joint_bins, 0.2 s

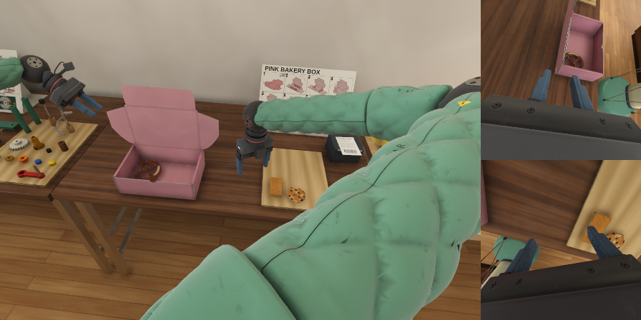R joints 98 51 -123 100 90 -62 17, 772 -339 901, 0 1 -100, 51 -86 0, 89. L joints 78 50 -89 83 130 -60 -73, 880 236 1010, -2 -75 -66, -100 0 2, 35. Torso joints 764. Base. Camera 128 -333 1528, 73 4 -68, 9 -100 3

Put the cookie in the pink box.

129 144 129 126 128 125 95 206 129 128 128 128 128 127 129 81 123 128 128 128
